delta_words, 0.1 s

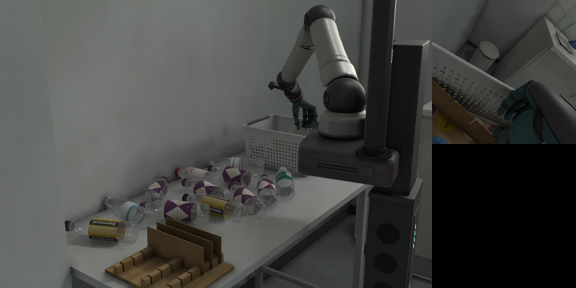R 342 543 2042, 1 100 -1, 75 0 66, 20, tips 15 29 124, 21 64 125, 4 64 125, -12 65 122, -28 67 109. Base. Camera 1453, -1 29 96, 100 2 0

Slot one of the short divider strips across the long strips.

R left 18 up 60 near 19 ccw 5 close 1t500500500i500500500m500500500r500500500l500500500
